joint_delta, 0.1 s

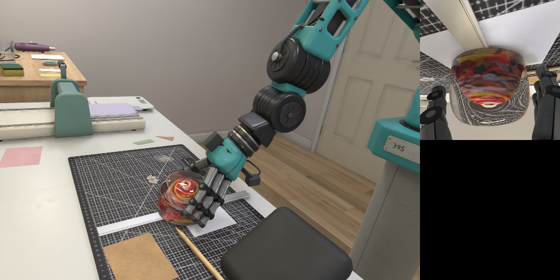R joints 11 60 104 0 -27 -90, 639 -119 39, 67 -13 -73, 19 98 0, 106, tips 0 -65 122, 19 63 123, 0 63 123, -19 63 123. Camera 856 263 325, -51 -78 -37, -85 51 12

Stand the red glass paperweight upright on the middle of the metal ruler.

R500495507500498500500t500500500i500500500m500499500r500500500
